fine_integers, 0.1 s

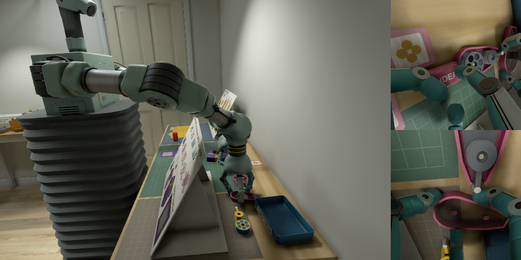R 587 -232 15, 2 -2 -100, 83 -56 3, 51, tips 0 -29 146, 26 17 146, -35 21 146. L 615 -81 33, 23 -60 -77, 27 -72 64, 14, tips 0 7 150, 16 -10 108, -16 -10 108. Base. Camera 458 -858 443, -1 96 -29, 100 -1 -7
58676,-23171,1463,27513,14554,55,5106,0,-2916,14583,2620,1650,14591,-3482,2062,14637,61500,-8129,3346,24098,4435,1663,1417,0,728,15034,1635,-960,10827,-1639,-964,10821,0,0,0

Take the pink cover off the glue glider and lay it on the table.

58625,-23234,1093,27495,14513,21,3710,0,-2816,14582,2520,1650,14591,-3382,2062,14637,61480,-8176,3148,24110,4458,1625,1213,0,355,14862,1644,-981,10847,-1640,-984,10834,-1,1,1
